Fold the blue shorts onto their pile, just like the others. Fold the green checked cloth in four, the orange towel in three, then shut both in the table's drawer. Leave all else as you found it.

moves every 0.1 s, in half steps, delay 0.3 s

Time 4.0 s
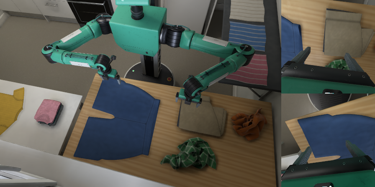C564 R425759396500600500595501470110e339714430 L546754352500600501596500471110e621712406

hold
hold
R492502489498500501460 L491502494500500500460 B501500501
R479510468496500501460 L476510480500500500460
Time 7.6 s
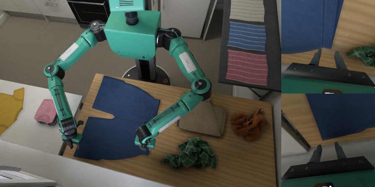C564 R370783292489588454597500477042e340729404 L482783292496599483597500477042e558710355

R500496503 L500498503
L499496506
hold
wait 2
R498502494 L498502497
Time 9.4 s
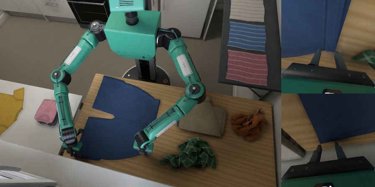C564 R367795282489588454597500477042e349736398 L478795288496599483597500477042e552716353

hold
R500498500 L500498503
R500500500 L500502503
R500502500 L500504500
R500504500 L500504500
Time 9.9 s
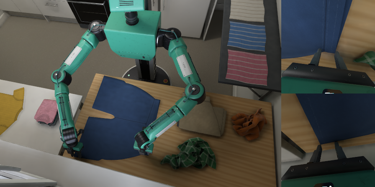C564 R367796282489588454597500477042e349737397 L479797288496598483597500477042e552717353

R500504500 L500504500
R500504500 L501504502
R499502498 L501504502
R500502500 L498504501
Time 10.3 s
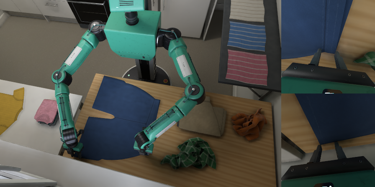C564 R367797282489588454597500477042e350737397 L478798288496599483597500477042e552718353

R500504500 L498504501
R500504500 L500504500
R500504500 L501504502
R500506500 L500506500
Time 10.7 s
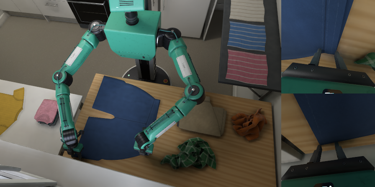C564 R367798281489588454597500477042e351738397 L478799288496599483597500477042e551719353

L498506501
L500506500
L500504500
hold
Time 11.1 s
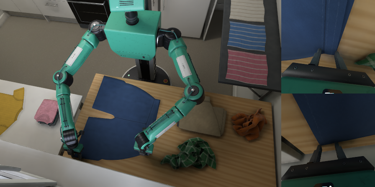C564 R366799281489588454597500477042e351738396 L478800288496598483597500477042e551719353

hold
R502498506 L500496503
R503492510 L498490504
R503490515 L496488505
R506492518 L496490508
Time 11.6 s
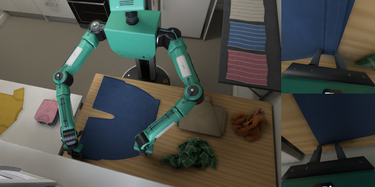C564 R366799280489588454597500477042e352738396 L478801288496598483597500477042e551720353

R507498517 L497498507
R508506514 L496506505
hold
hold
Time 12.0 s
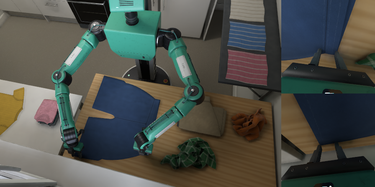C564 R367798283489588454597500477042e349738398 L478799288496599483597500477042e551719353

hold
hold
hold
R501502502 L501502502
R501504502 L500504500
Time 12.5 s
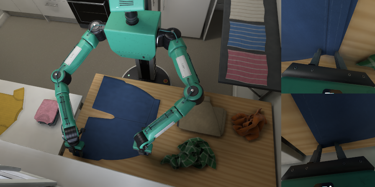C564 R368799284489588454597500477042e348738399 L477800289496598483597500477042e551720353

L500504500
L500506500
R500504500
R500506500
hold
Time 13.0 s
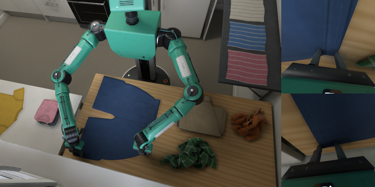C564 R368799284489588454597500477042e348738399 L477801289496598483597500477042e550720352

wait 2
R500506500502500499490 L501504502500500500490
R500506500502500499490 L501504502500500500490
R501506502500500500490 L500504500498500501490
R501506502500500500490 L500504500498500501490
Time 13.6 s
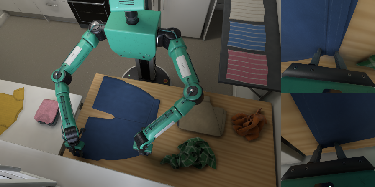C564 R368799284489588454597500477042e348738399 L477801288496598483597500477042e550720352

R501506502500500500490 L501506502500500500490
R501506502500500500490 L500506503500500500490
R501506502500500500493 L500504503500500500491
R501506502502500499494 L501504502500500500493
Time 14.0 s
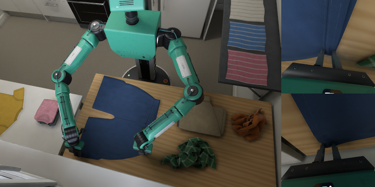C564 R368799284489588454597500476023e348738398 L477801288496598482597500477023e550720352

hold
hold
hold
hold
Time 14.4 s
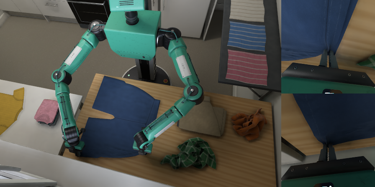C564 R368799284489588454597500477005e348738398 L477801288495598482597500477006e550720353

R500506500
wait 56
R502494506 L504496505502500499500
R503480510 L503484508
R503462518500498500495 L502468513502500499500
R505444524 L502456516
R507436530 L504452519502500499495
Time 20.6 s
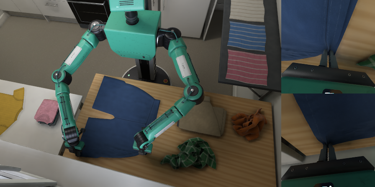C564 R368799284489588454597500477005e348738399 L477800289495598483597500477006e551720353

R507432530 L504454516
R508434529503500500500e486470508 L504460516
R508434529504500499500e487464507 L503462518
R511436532 L504464519e509476506
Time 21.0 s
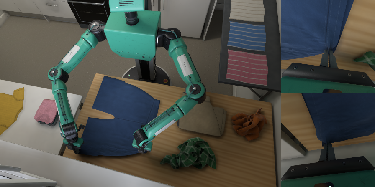C564 R369789288489588454597500477002e343734402 L477793291496599484597500477003e553716353

R510436535502500499500 L505466521e508480504
R510436537504500499500 L504464519e508482504
R511440539 L505468521
R512442541504500499500 L505470521
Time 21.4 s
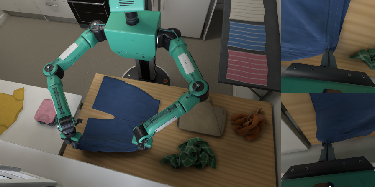C564 R371776294490589456597500477002e339727405 L478785294496599484597500477003e556712354

R513444545 L504472522
R513444549503500498500 L505472521498500501500
R515448551503500498500 L506472523
R513452552504500499500 L506474523
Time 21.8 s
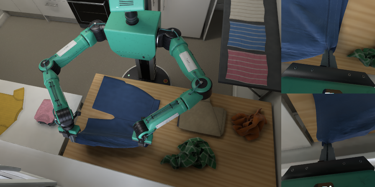C564 R373763302490590458597500477002e335721408 L478779298496599484597500477003e559708356

R514454554 L505478524497500500500
R514456557504500499500 L504480522
R514456557504500499500 L505480521
R513462552504500499500e491480514 L505482521498500501500
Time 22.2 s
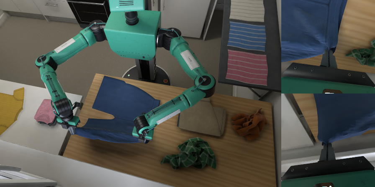C564 R376752312491591460597500477002e331717412 L479773303496598483597500477003e562705357

R514470547e492480513 L506486518
R511478536503500500500 L505490514498500501500
R507486527 L503492510
R503490515502500499500
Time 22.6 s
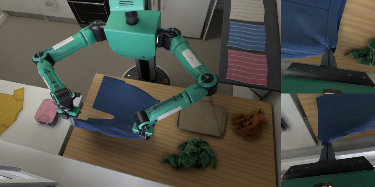C564 R378744324491592462597500477002e328713417 L480769307496598481597500477003e565703359

L501498504
hold
hold
hold
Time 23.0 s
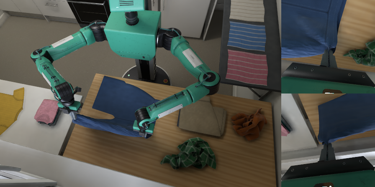C564 R380741329491593463597500477002e326711419 L481768309495598481597500477003e567703360

hold
L501498502
hold
hold
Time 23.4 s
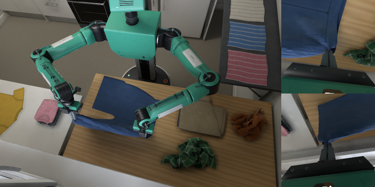C564 R380741329491593463597500477002e326711419 L481768309495598481597500477003e567703360

hold
hold
hold
hold
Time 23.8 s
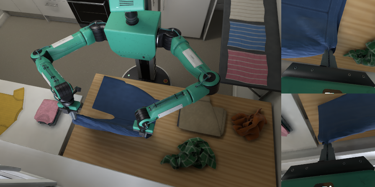C564 R380741329492593463597500477002e326711419 L481768309495598481597500477003e567703360

B498500500
R500498503 B491500500
B478500500
B463500500
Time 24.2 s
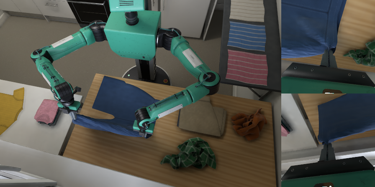C564 R380741329492593463597500477002e326711419 L481768309495598481597500477003e567703360

B451500500
B443500500
B438500500
B438500500
